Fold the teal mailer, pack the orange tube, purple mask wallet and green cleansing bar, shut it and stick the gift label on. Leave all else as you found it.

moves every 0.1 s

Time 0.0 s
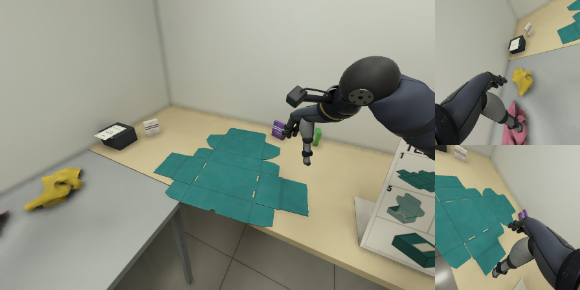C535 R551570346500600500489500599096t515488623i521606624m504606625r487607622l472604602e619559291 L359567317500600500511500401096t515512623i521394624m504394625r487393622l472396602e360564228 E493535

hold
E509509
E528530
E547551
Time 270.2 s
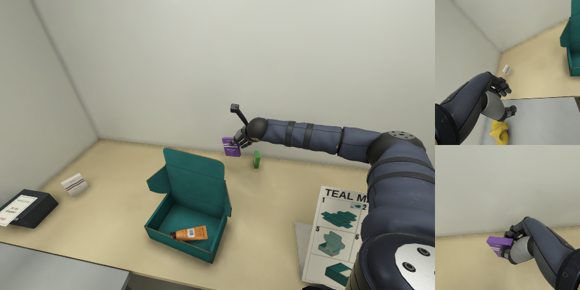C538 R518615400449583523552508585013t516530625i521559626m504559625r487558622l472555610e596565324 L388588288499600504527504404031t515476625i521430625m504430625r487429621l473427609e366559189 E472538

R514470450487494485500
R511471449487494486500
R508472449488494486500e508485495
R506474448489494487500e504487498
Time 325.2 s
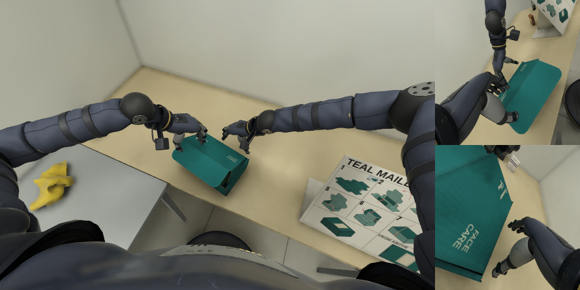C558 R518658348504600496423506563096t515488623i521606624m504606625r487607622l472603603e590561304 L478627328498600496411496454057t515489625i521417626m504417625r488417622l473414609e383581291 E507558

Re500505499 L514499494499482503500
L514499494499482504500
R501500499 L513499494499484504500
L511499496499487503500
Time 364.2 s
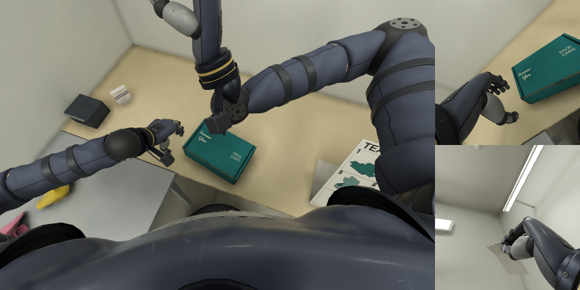C565 R475522317414456527550418527000t516540624i521551626m505551625r487547622l472549610e577555324 L462641318503600506455507411058t515490624i521417625m504417625r488417622l473415609e377592257 E493565

R489483501509505499500e482454505
R491483500509505499500e485456502
R493485501508505500500e488463500
R496489501506504500500e489471498
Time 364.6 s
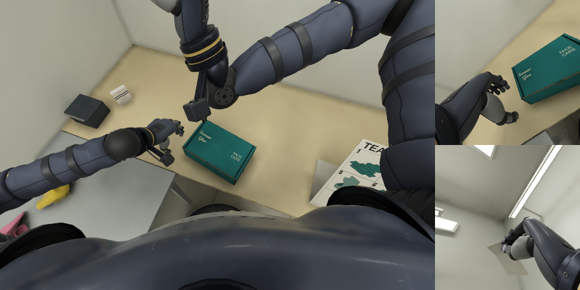C565 R471515318416453527551415512000t516540624i521551626m505551625r487547622l472549610e571537326 L462641318503600506455507411058t515490624i521417625m504417625r488417622l473415609e377591257 E493565

R498494500504502500500e494483498
hold
R500499500
hold
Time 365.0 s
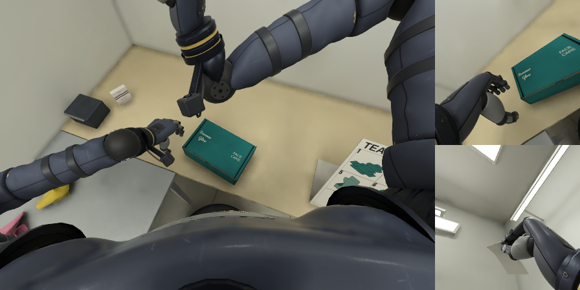C565 R471513318416452527551415508000t516540624i521551626m505551625r487547622l472549610e569532325 L462641318503600506455507411058t515490624i521417625m504417625r488417622l473415609e377591257 E493565

hold
R499500497
R497497484499498499500
R494494465499494497500
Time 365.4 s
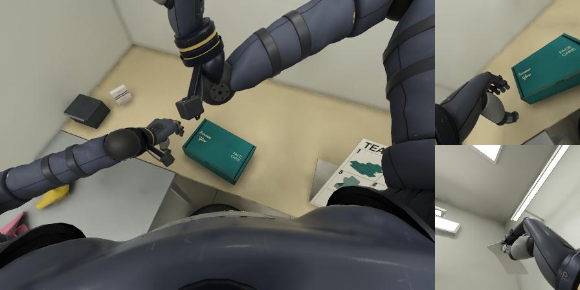C565 R470512315416453527551414509000t516540624i521551626m505551625r487547622l472549610e568532325 L462641317503600506455507411058t515490624i521417625m504417625r488417622l473415609e377591257 E493565

R494492451499492496500
R497493453500492496500
R499496470500494498500
R500498489
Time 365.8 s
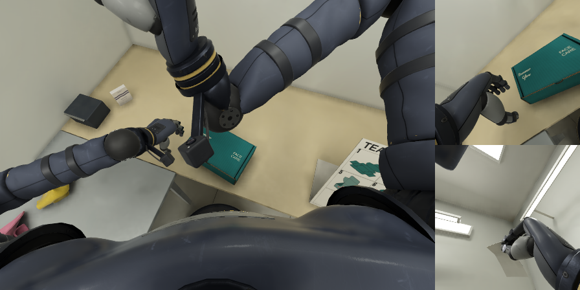C565 R468510298411458518545412515000t516540624i521551626m505551625r487547622l472549610e564532326 L462641318503600506455507411058t515490624i521417625m504417625r488417622l473415609e377591257 E493565

hold
R501500501501500500500
hold
R502503501499500500500
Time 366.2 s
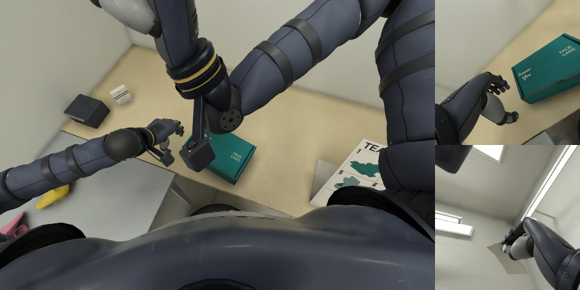C565 R468510297411457517545412515000t516540624i521551626m505551625r487547622l472549610e564531326 L462641317503600506455507411058t515490624i521417625m504417625r488417622l473415609e377591257 E493565

R505512506497502499500
R510522513495503498500e511513501
R516533520492504497500e517519500
R520539523490505497500e522530499 L501499501500501500500t500493500i500507500m500507500r500507500l500508500
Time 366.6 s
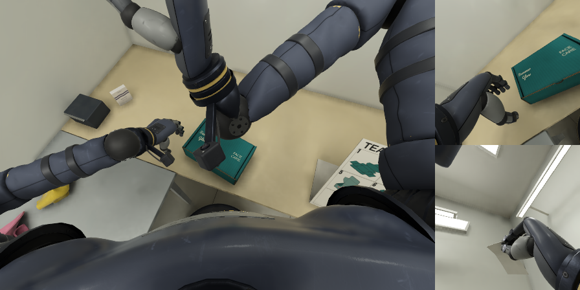C565 R472519302411461524543412520000t516540624i521551626m505551625r487547622l472549610e569537326 L462641318503600506455507411058t515490624i521417625m504417625r488417622l473415609e377591257 E493565

R521542524489505497500e529541497 L503496503500505501500t500488500i500512500m500512500r500512500l500513500
R520543524489505497500e529539494 L506493506500509502500t500488500i500512500m500512500r500512500l500512500
R520544523489505496500e525530491 L509491509501513503500t500489500i500505500m500505500r500505500l500505500
R521544521489506496500e529532488 L510489511501516503500t500497500i500505500m500505500r500505500l500504500
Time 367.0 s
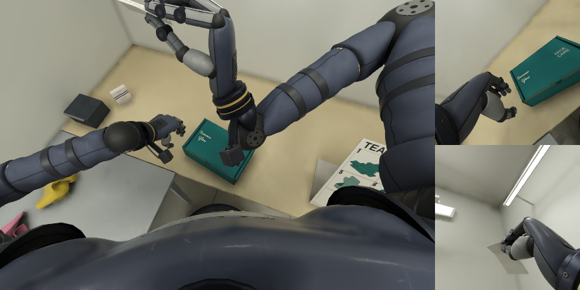C565 R481538313412471536541414531000t516540624i521551626m505551625r487547622l472549610e580553324 L464638320501600507444506417033t515477625i521429625m504429626r488429622l473427609e377589261 E493565

R522544517488506496500e529534485 L510487512500517503500t500497500
R523546513488506496500e528534482 L510487511500518504500t500498499i500502499m500502499
R524546509488506496500e528534478 L511487511501518504500t500499500i500501500m500501500
R524546505488506496500e525529478 L511487511501518503500t501495499i500503500m500502500
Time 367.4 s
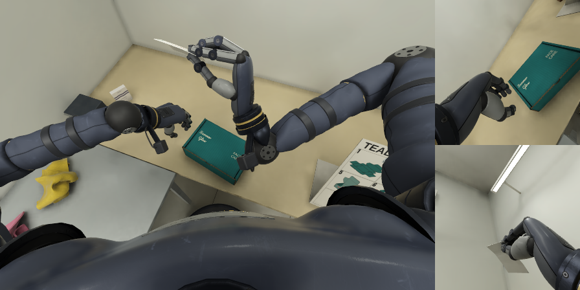C565 R491559319414483548540418542000t516540624i521551626m505551625r487547622l472549610e593568316 L468633325498600508424503435027t515474624i521432625m504432625r488432622l473430609e379584270 E493565

R525547501488506496500e525529474 L511487511500518503500t501488497i500507499m500504499
R525547497489506496500e524527473 L510487512500517504500t500500501i500500501m500501500
R525546494489506496500e522524473 L510488511500517504500t499503501i500498500m500499500
R525545492488505497500e521521471 L510488511501518504500
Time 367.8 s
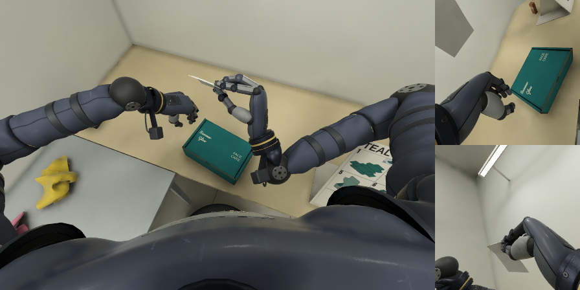C565 R502579319418497558539424552000t516540624i521551626m505551625r487547622l472549610e603579304 L473628330494599509410499457022t515471624i521434626m504434625r488432622l473430609e383579280 E493565

R524545491488505497500e519518472 L510488511501518503500t500503500
R522541491489505496500e517515472 L510487511500518503500i500499500
R518533493492504497500e514512476 L510488512500518504500
R512522496495503498500 L511488512501518504500
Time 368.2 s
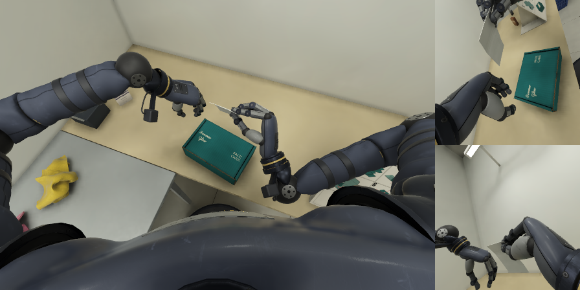C565 R511596316422510562540431560000t516540624i521551626m505551625r487547622l472549610e611586293 L477623334492599511402495480026t515474624i521433625m504433625r488432622l473430609e388575289 E493565

R505510499497502499500 L511488511501517503500
R501503500 L510487512501517503500
L509487511501517504500
Rt500511496m499500500r501497498 L509489509500516503500
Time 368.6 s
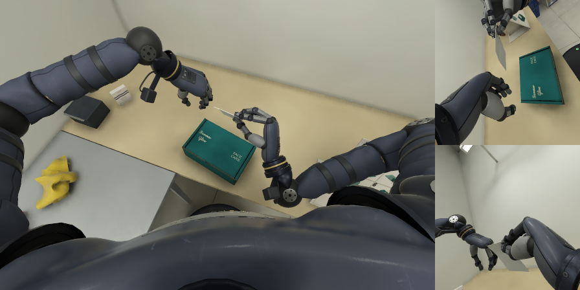C565 R514600315424513564541433562000t516540624i521551626m505551625r487547622l472549610e611587291 L481617339490598515401489506026t515474624i521433625m504433625r488432622l473430609e396571297 E493565

L507491507500513502500
L505494505500508502500
Rt499510496i499492497m500499499r500499499 L502497503500504501500
hold
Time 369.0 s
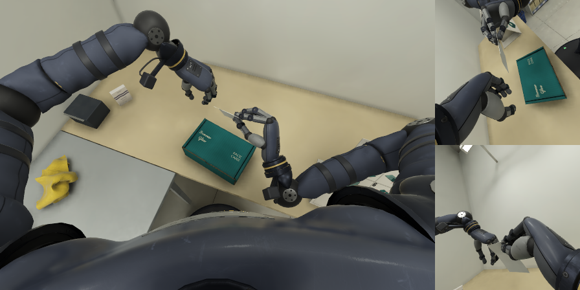C565 R513600315424513564541433562000t516539624i521551626m504551625r488546621l472549610e611587291 L484614342490598516404486523026t515474624i521433625m504433625r488432622l473430609e401569300 E493565

hold
L500500499
Re502501496
Re507505486
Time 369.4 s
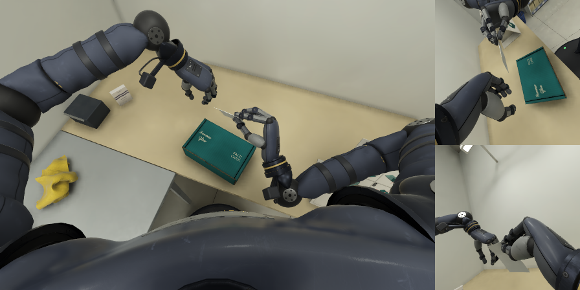C565 R513600315424513564541433562000t515539624i521551626m504550624r487547621l472549610e611587291 L484614342490598516404486523026t515474624i521433625m504433625r488432622l473430609e401569300 E493565

Re510510477
Re510511474
Re509511474
Re507510475
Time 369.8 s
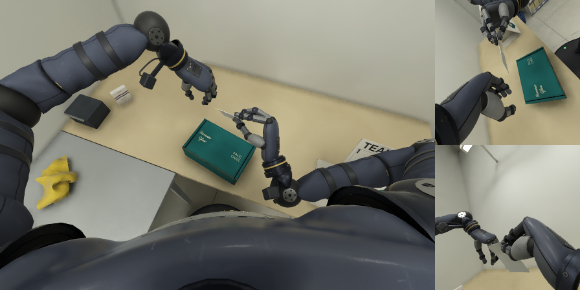C565 R513600315424513564540433562000t515539624i521551626m504550624r487547621l472549610e615592280 L484614342490598516404486523026t515474624i521433625m504433625r488432622l473430609e401570300 E493565

Re506510475
Re505510475
Re504510475
Re502510474
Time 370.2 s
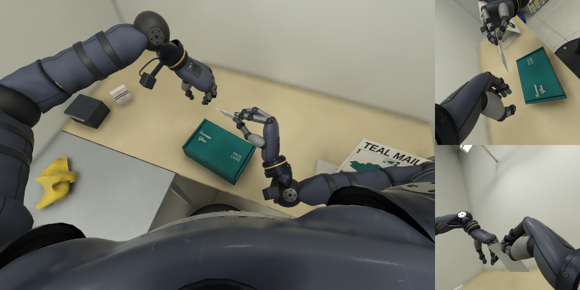C565 R513600315424513564540433562000t515539624i521551626m504550624r487547621l472549610e617596270 L484614342490598516404486523026t515474624i521433625m504433625r488432622l473430609e401570300 E493565

Re501510474
Re500510474
Re499510473
Re498509473
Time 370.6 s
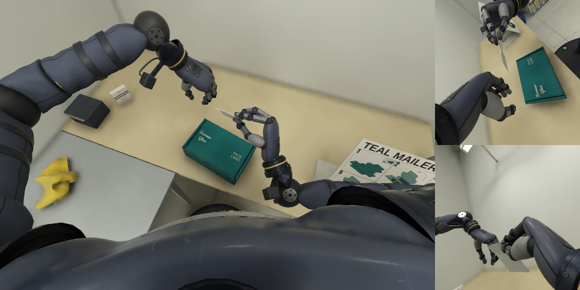C565 R513600315424513564540433562000t515539624i521551626m504550624r487547621l472549610e617600258 L484614342490598516404486523026t515474624i521433625m504433625r488432622l473430609e401570300 E493565

Re498506481
hold
hold
hold
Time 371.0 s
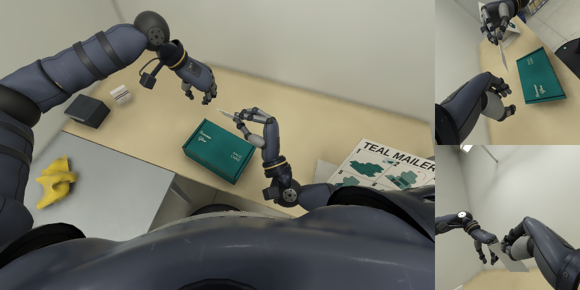C565 R513600315424513564540433562000t515539624i521551626m504550624r487547621l472549610e617602253 L484614342490598516404486523026t515474624i521433625m504433625r488432622l473430609e401570301 E493565

R500501500 L500501500
R500507500e500507499 L500506500e499505500
R500515500e500515499 L500514500e499513500
R500521500e500520500 L500522500e500520500
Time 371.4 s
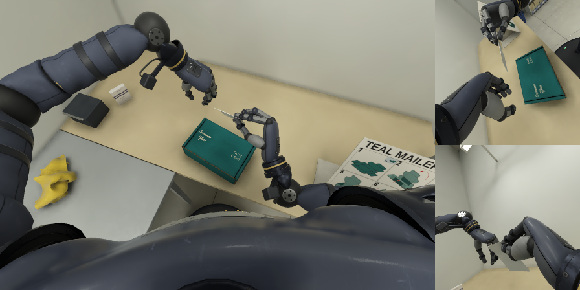C565 R514601315424513564540433562000t515539624i521551626m504550624r487547621l472549610e617602253 L484615343490598516404486523026t515474624i521433625m504433625r488432622l473430609e401569301 E493565

R500524500r500499500e500521500 L500525500e500522499
R500524500e500521500 L500524500e500522499
R500520500e500521500 L500521500e500521500
R500519500e500521500 L500520500e500520500
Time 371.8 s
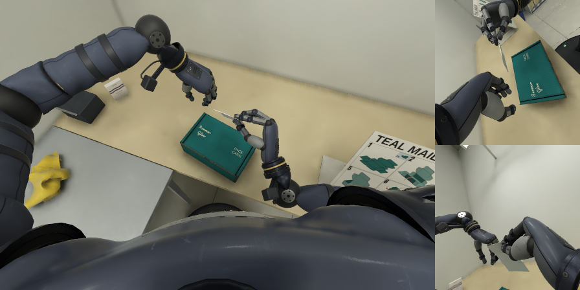C565 R514602315424513564540433562000t515539624i521551626m504551624r487547622l472549610e616603253 L484616342490598516404486523026t515474624i521433625m504433625r488432622l473430609e401571300 E493565

R500521500e500521500 L500520500e500521500
R500521500e500521500 L500520500e500521500
R500519500e500521500 L500519500e500520500
R500514500e501519501 L500514499e499517501
